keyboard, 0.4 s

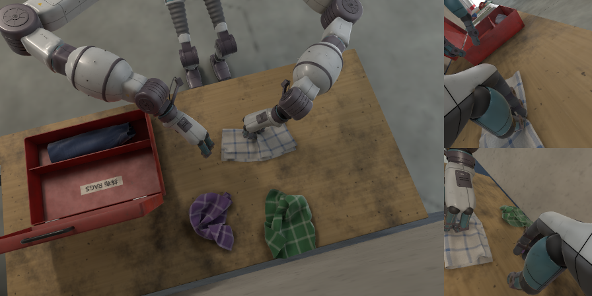R -114 1087 349, 12 98 -13, 73 -18 -66, 36, tips 21 30 153, 30 86 154, 6 86 155. L 84 1198 434, 1 100 -4, 98 0 21, 0, tips 20 -44 153, 30 -63 155, 6 -64 155. Base. Camera 2020, -3 96 29, 100 4 0

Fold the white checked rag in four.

R> x1 L> r16 w2 k12 l2
